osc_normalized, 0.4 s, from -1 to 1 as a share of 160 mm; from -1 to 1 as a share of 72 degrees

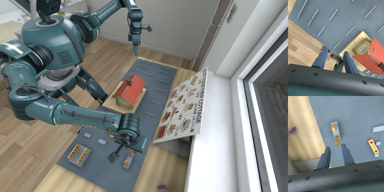R 619 -304 121, 0 1 -100, -100 -2 0, 30. L 404 223 231, 2 -1 -100, 47 -88 2, 42. Base. Camera 710 -463 679, -21 62 -76, 93 37 5

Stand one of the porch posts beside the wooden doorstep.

[-0.024, -0.018, -0.200, -0.006, 0.000, -0.044, 0.46, 0.000, 0.000, 0.000, 0.000, 0.000, 0.000, 0.24, 0.000, 0.000, 0.000]
